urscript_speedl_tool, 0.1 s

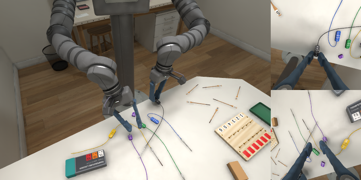R -8 536 323, 40 88 -26, -92 38 -11, 26. L 88 561 493, -13 99 -7, -73 -14 -67, 15. Camera 1381, 0 72 69, 100 1 0

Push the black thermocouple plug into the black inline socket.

speedl(in_tool([0.018, 0.039, 0.046, -0.60, -0.09, -0.44]), a=5) # right
rq_move(201) # right
speedl(in_tool([-0.004, -0.021, 0.055, 0.24, 0.11, 0.04]), a=5) # left
rq_move(255) # left
